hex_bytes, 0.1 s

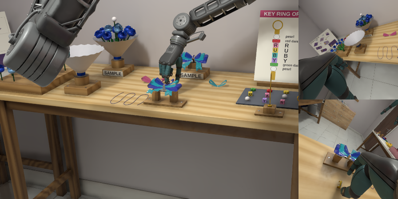R 61 492 1526, 0 100 1, -66 0 -75, 23, tips 15 21 124, 15 73 125, 7 44 74, -10 40 66. L -275 284 1247, 0 100 0, 38 0 -93, 96, tips 15 12 123, 21 -106 124, 4 -106 125, -13 -107 122. Base. Camera 1348, -2 34 94, 100 6 0

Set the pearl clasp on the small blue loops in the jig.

81281B8848038047B0C3F800800800800800800800800800800800800800800800800800800000800800800800800800800800800800800800800800800
